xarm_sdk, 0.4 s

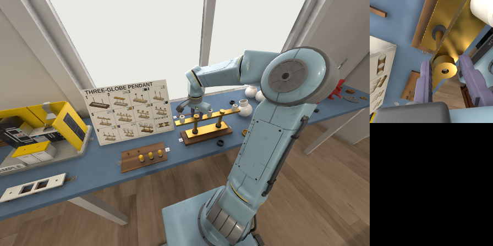R 469 -40 1019, 1 1 -100, -81 -59 -1, 36. Base. Camera 18 158 1429, 69 -23 -69, -32 -95 0
arm.set_servo_cartesian([469.1, -40.1, 1018.8, -179.5, 0.0, -54.0])
arm.set_gripper_position(419)
base.move(0.0, 0.0, 0.0)

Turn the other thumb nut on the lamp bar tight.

arm.set_servo_cartesian([454.9, -33.1, 1018.4, -179.9, -0.1, -0.2])
